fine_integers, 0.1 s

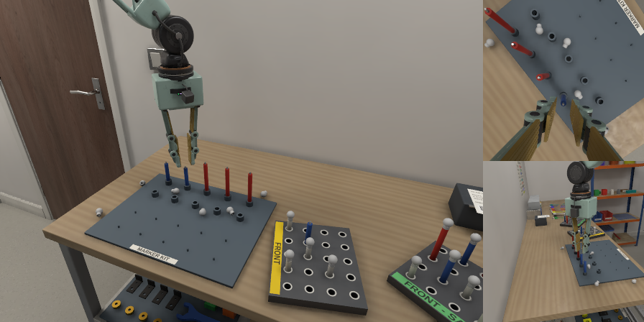R 746 98 124, 0 0 -100, -100 -4 0, 28. Base. Camera 639 -702 547, 30 82 -48, 94 -33 1
74571,9792,12356,22690,-21726,6,2841,0,0,0

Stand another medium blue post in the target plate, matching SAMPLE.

74571,9792,11656,22692,-21732,-2,2840,5,-10,0
